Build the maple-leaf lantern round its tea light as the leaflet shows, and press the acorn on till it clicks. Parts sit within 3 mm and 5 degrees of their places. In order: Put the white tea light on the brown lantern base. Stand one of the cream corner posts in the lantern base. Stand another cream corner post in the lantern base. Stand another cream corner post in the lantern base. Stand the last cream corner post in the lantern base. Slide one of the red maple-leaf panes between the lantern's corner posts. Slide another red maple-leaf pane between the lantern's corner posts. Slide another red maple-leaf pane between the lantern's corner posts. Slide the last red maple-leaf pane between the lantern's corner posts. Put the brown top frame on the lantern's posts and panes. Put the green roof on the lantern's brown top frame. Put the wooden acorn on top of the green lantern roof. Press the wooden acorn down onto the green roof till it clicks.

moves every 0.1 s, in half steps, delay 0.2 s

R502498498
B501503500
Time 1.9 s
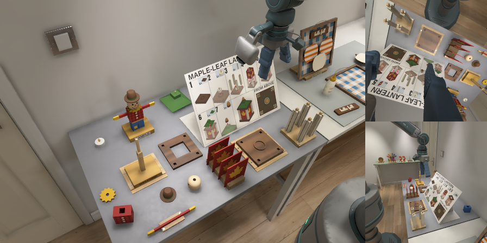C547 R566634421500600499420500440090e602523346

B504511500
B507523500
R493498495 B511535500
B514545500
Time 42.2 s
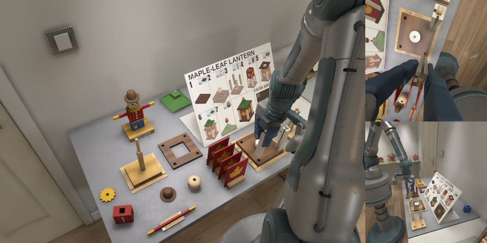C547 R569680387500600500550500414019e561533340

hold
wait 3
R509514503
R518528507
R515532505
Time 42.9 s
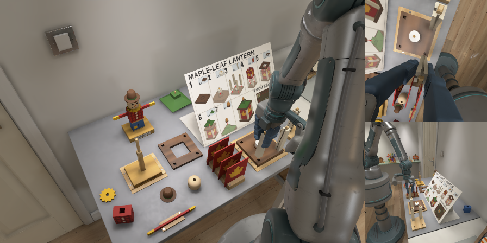C547 R570680387500600500550500414019e561533341

R504524499
R497518496
R497514496
R500510498
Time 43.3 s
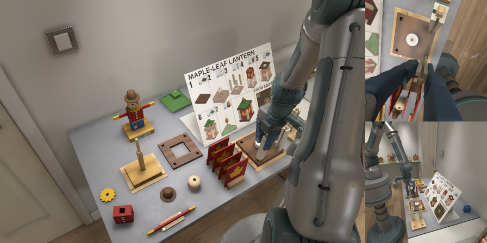C547 R572686388499600500550500414019e563537345

R502506498
R500502498
hold
hold
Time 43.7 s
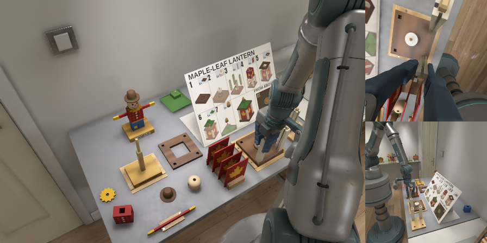C547 R572689388500600500550500414019e563538347

hold
hold
R499500496500500500510
R499500496500500500508
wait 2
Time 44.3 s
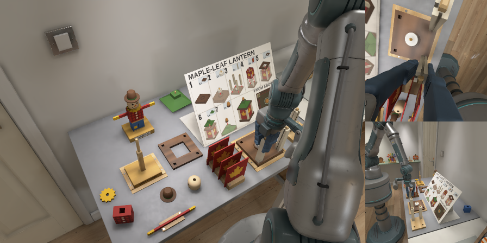C547 R572689388500600500550500414019e563539347

hold
R500496498
hold
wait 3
R501494496
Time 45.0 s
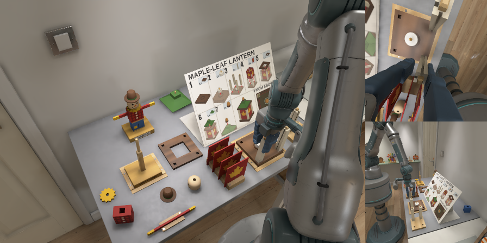C547 R572689388500600500550500414027e563539347

R501490494
R501476494
R501458496
R502430498
R506410499500506500503
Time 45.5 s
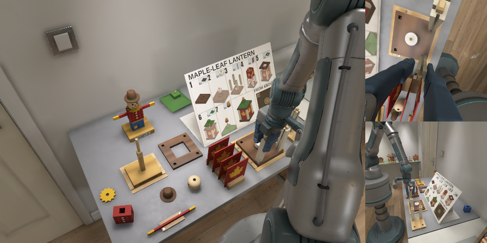C547 R572685388500600500550500414027e563536344

R522412510500524500500
R540430521500544500500
R559460534500564500500
R568482540500576500500
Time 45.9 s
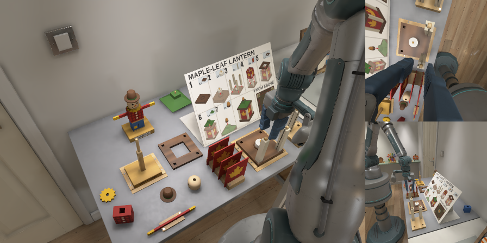C547 R576668390500600500536500407030e562528333

R573494544500582500500
R575496543500582500500
R573498542500582500500
R573498542502582500500
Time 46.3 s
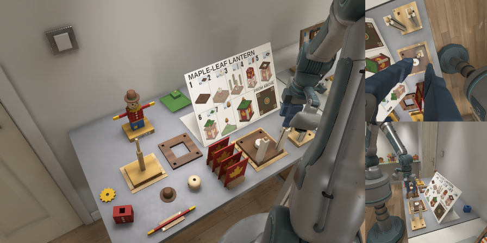C547 R589666398500600500488499401030e567531336

R573498544502580500500
R573500542502578500500
R561510536502568498500
R547520526502554498500
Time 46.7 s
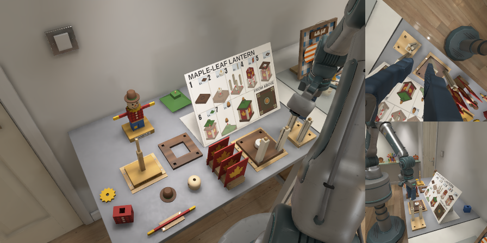C547 R604667408499600500435499424030e575537342

R527526515502532500500
R511524504
R502514498502502500500
R497504496500500498500
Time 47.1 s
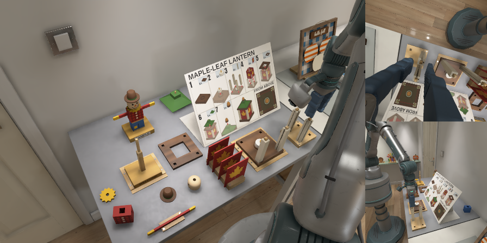C547 R613671413499600500414499450030e581544347

hold
hold
hold
hold
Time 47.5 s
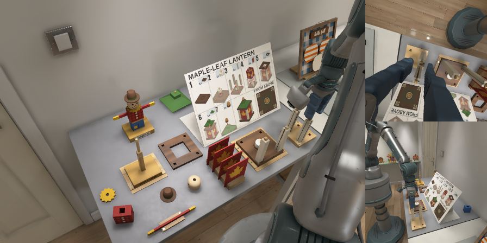C547 R613673413500600500414500450030e581545348

hold
R499512496
R501528496
R502544498
R500550500
R500552498
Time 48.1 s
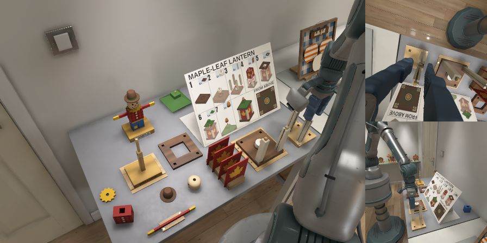C547 R613677413500600500414500450030e583548350

R502548498
R504536499
R502524500
R502508500
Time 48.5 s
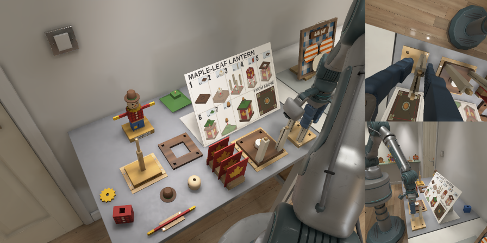C547 R613688413500600500414500450030e585554355

hold
hold
hold
R499498496500500500481
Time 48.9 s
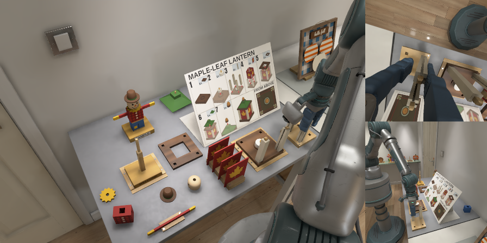C547 R614690413500600500414500450030e585555355

hold
hold
hold
hold
hold
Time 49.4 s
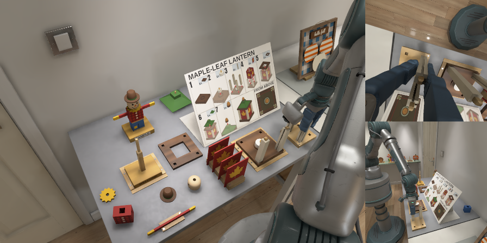C547 R614690413500600500414500450019e585555355

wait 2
R500478498
R498454498
R496418499
R491392497
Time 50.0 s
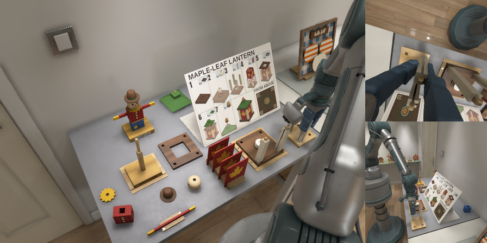C547 R614688414500600500414500450019e584552354

R488372500
R484370501
R478382504
R469404508
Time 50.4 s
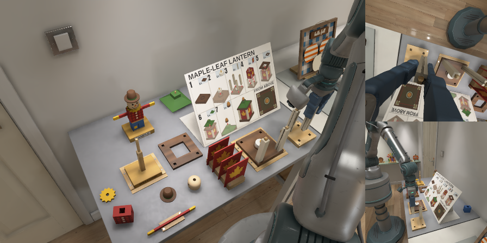C547 R612666414500600500414500450019e579540344

R444442516
R419482525
R409530527
R413568526
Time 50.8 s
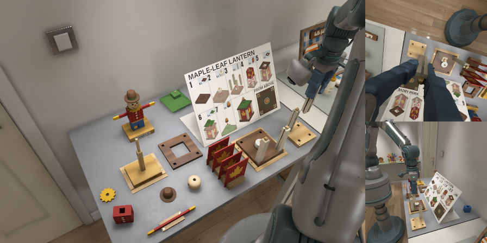C547 R603649417500600500414500450019e571535341

R423594522502500502500
R429598521
R438588517
R450572513
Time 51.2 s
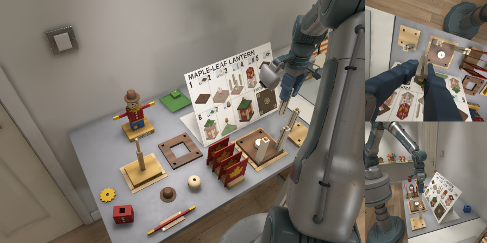C547 R588662422501600499414500450019e567540348

R469550508
R482532503
R494514499
hold
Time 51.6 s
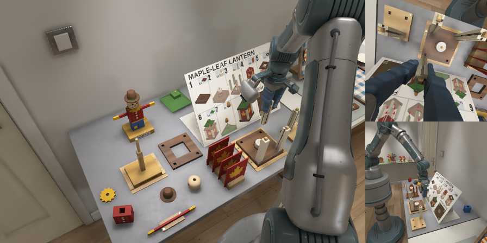C547 R577677426500600500414500450019e564547356

hold
hold
R500498498
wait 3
R504514489
R507532482
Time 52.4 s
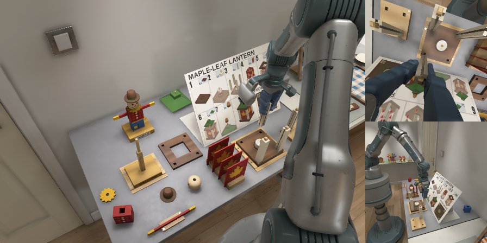C547 R576680426500600500414500450019e563549357

R505536485
R503526493
R499518496
R500514498
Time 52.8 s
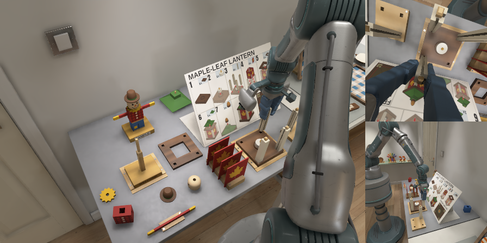C547 R577685424500600500414500450019e564551359

R500510498
R500506498
hold
hold
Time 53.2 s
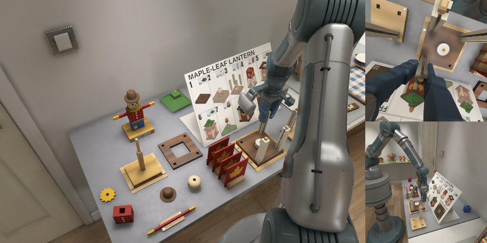C547 R577689424500600500414500450019e565553361

R500500498500498502510
R500500498500498502508
hold
hold
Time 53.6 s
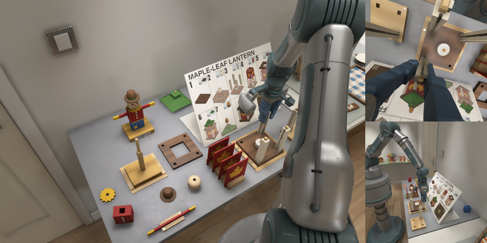C547 R577689424499600500414499449025e565553361

R499496496
hold
hold
hold
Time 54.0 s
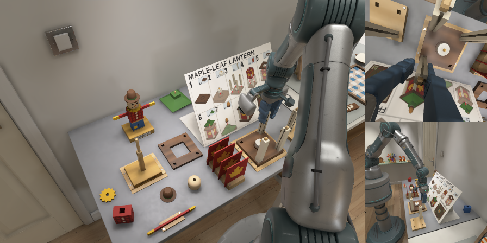C547 R577690424499600500414499449027e565553361

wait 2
R497494496
R497488494
R497474494
R499456496
R500430498
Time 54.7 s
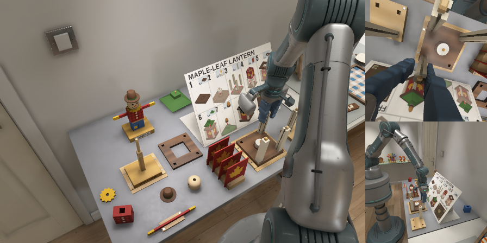C547 R577687423499600500414500449027e565552360

R506412497500500500504
R526420497
R551444501500502500500
R582472505
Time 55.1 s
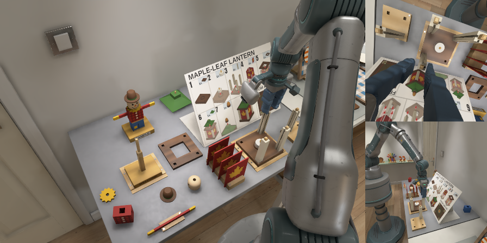C547 R579672423499600501414500449027e564544353

R605490507
R603502506
R584506505500502498500
R553512502
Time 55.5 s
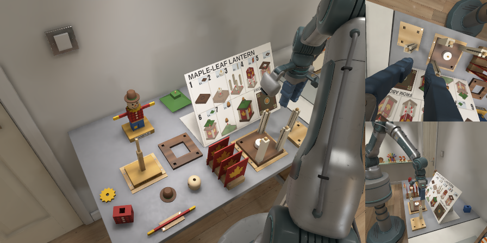C547 R596669425499600500414499450031e571545352

R526516499
R508512499
R502502498
hold
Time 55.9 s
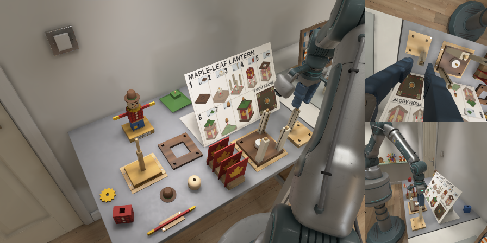C547 R605672426499600500413499450031e577550354

hold
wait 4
R499512496500498500500
R499530496500496500500
R500546498
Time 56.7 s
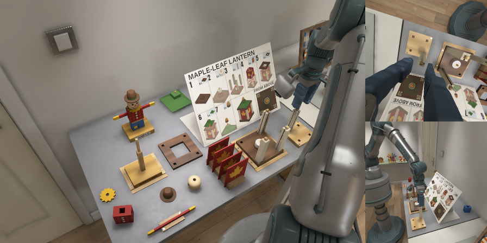C547 R605673426500600500413500450031e578550355

R500550498
R502550498
R502546500
R502536500
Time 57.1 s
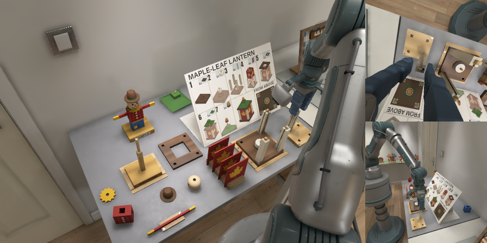C547 R605683426500600500414499449031e579554358

R502524500
R502510498
hold
hold
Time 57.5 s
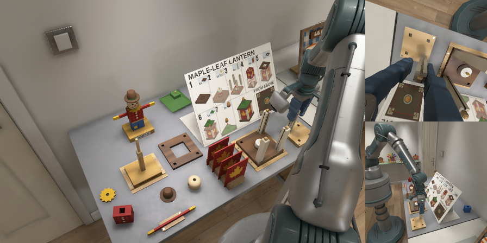C547 R606690426500600500414500449031e580560361

R500496498
R500496498500500500481
hold
hold
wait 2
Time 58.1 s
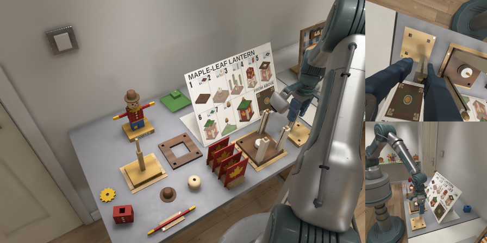C547 R606690426500600500414500449025e580560361

hold
hold
R499498496500500500490
hold
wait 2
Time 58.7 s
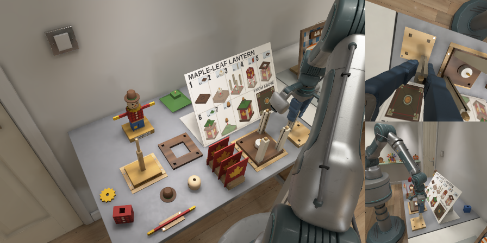C547 R606690426500600500414500449019e580560361

hold
R500480498
R497458496500498500500
R489426494500490500500
R478402490502480500500
R463388484500468500500
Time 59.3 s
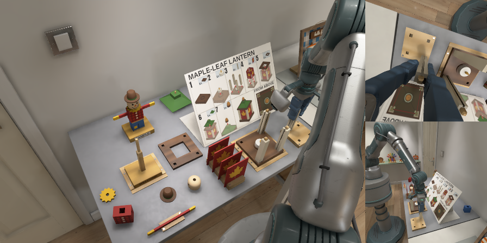C547 R606685426500600500415500448019e579555358

R451384478500456500500
R443386476498450500500
R440392474498446500500
R428416472498436500500
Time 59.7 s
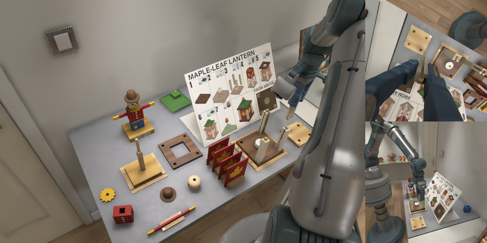C547 R599666424500600501427501431019e573544350

R417444468498426500500
R410480466500420500500
R410508466500420500500
R419546470500426500500
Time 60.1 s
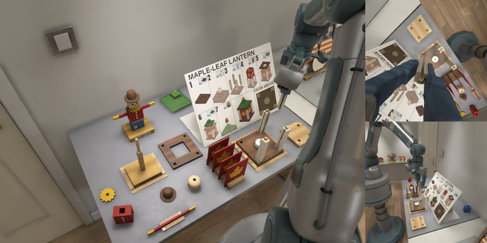C547 R582648418500600500472500404019e562531338

R428576472498434500500
R437598477498442500500
R445600479500452500500
R456588482502462502500
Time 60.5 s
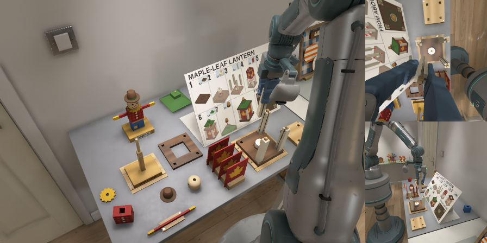C547 R568657413500600500518500402019e557532339

R467570484502468502500
R477548488500480500500
R486530492500490500500
R495514497
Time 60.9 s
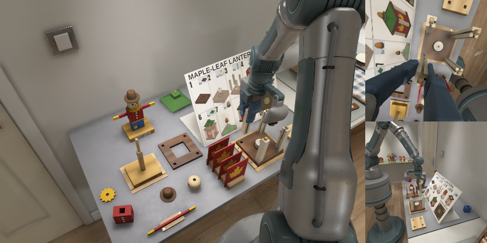C547 R558677409500600500548500412019e553539349

hold
hold
hold
hold
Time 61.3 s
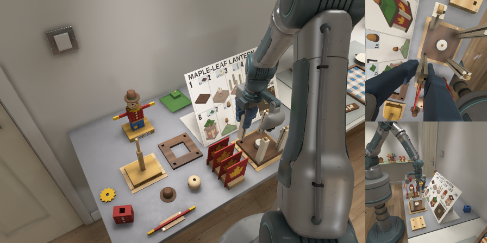C547 R557680409500600500550500414019e553540350

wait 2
R509512503500498500500
R517528505
R515532505
R504524501
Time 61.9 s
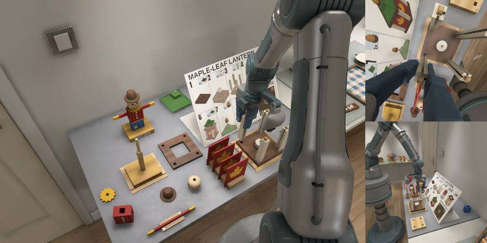C547 R558682409500600500551500414019e554540351

R497518496
R497514496500500500500
R500510498
R502506498
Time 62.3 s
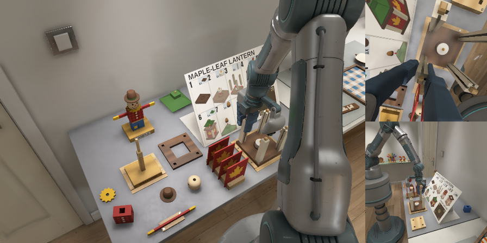C547 R559688410500600500551500414019e555544354

hold
R499498496
hold
hold
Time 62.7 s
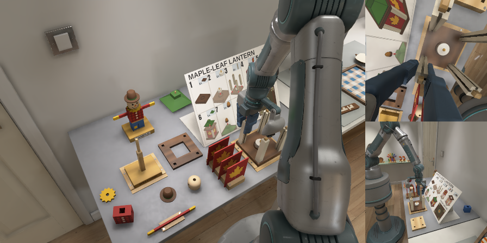C547 R559689410499600500551500414019e555546356

R499498496500500500510
R499498496500500500508
hold
R500498498
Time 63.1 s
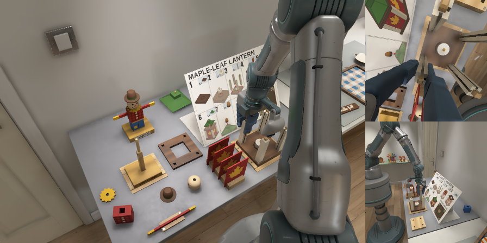C547 R559689410500600500551500414020e555545356

hold
hold
R501494496
R501490494
R501476496
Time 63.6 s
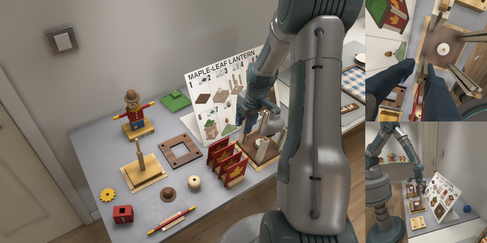C547 R559689410500600500551500414027e555546356

R501462496
R499438496
R497422494
R488422490
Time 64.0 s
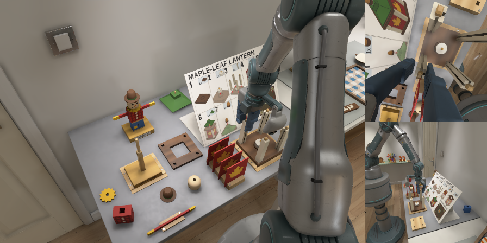C547 R559682409500600500551500414027e555541351

R476438482500500500490
R452464468
R431490454
R419514444
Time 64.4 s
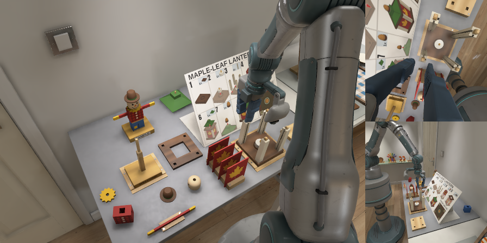C547 R556670407500600500551500414024e553535344

R419526444
R428528450
R442524462
R460516473
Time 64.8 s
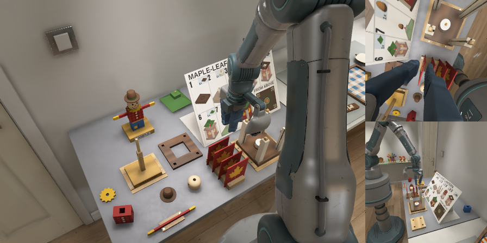C547 R538674396500600500551500414017e543532340

R474510480
hold
R497500494
hold
